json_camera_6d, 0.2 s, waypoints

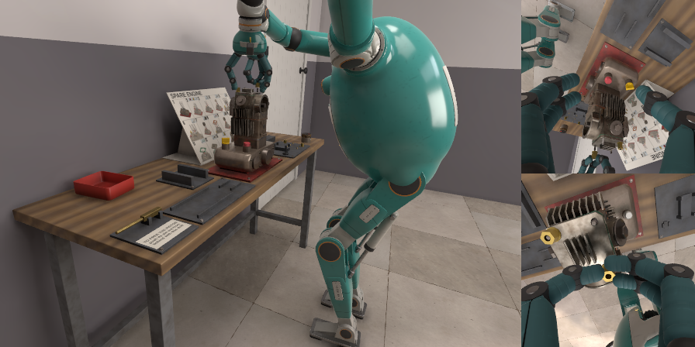R -16 -326 1150, -4 94 33, 63 -24 74, 4, tips 0 -13 130, 12 4 128, -12 12 131. L -34 -253 897, -4 82 57, -100 -4 -2, 63, tips 0 41 145, 12 -39 147, -12 -39 147. Base. Camera 1063, 4 -94 -33
{"right": {"position": [-0.016, -0.326, 1.150], "rotation": [-0.779, -0.233, 0.581, 0.626, -0.237, 0.743], "gripper": 0.004, "thumb": [0.000, -0.013, 0.130], "index": [0.012, 0.004, 0.128], "middle": [-0.012, 0.012, 0.131]}, "left": {"position": [-0.034, -0.253, 0.897], "rotation": [-0.006, 0.566, -0.824, -0.999, -0.038, -0.018], "gripper": 0.063, "thumb": [0.000, 0.041, 0.145], "index": [0.012, -0.039, 0.147], "middle": [-0.012, -0.039, 0.147]}, "base": [0.000, 0.000, 0.000]}

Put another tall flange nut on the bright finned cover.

{"right": {"position": [-0.015, -0.324, 1.150], "rotation": [-0.778, -0.234, 0.583, 0.627, -0.235, 0.743], "gripper": 0.000, "thumb": [0.000, -0.008, 0.127], "index": [0.012, 0.005, 0.128], "middle": [-0.012, 0.005, 0.127]}, "left": {"position": [-0.034, -0.253, 0.897], "rotation": [-0.006, 0.566, -0.824, -0.999, -0.038, -0.018], "gripper": 0.063, "thumb": [0.000, 0.041, 0.145], "index": [0.012, -0.040, 0.147], "middle": [-0.012, -0.039, 0.147]}, "base": [0.000, 0.000, 0.000]}
